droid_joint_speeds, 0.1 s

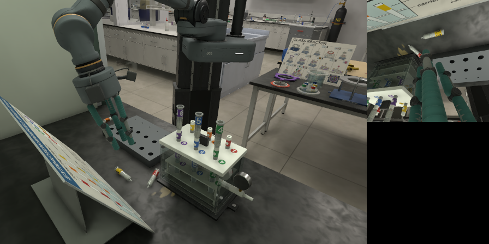R joints 45 0 63 70 -1 68 -48, 520 -361 132, 8 29 -95, -44 -85 -29, 34. Torso joints 866. Camera 1062 -300 485, -86 17 -48, 17 98 5

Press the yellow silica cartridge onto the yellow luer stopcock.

[-0.26, 0.02, 0.06, 0.46, -0.25, -1.05, 0.64, 0.73, 0.000]
